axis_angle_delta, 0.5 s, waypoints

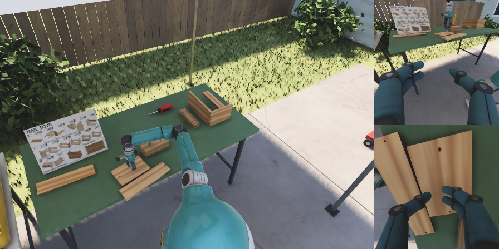R 454 -480 74, -1 0 -100, 62 -79 -1, 20, tips 0 -19 145, 12 18 147, -12 18 147. L 473 210 94, 13 -96 -26, -99 -13 -4, 50, tips 0 34 146, 12 -33 146, -12 -33 146. Base. Camera 94 464 1359, 3 -73 -68, -100 -8 5

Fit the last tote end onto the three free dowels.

right position: -0.1 0.0 -4.0; rotation: 0.95 -0.08 0.31 0.1; gripper: 2.0; thumb: 0.0 -0.1 -0.1; index: 0.0 0.0 0.0; middle: 0.0 0.0 0.0
left position: 0.0 0.0 0.0; gripper: 5.0; thumb: 0.0 0.0 0.0; index: 0.0 -0.1 0.0; middle: 0.0 0.0 0.0
base: 0.0 0.0 0.0
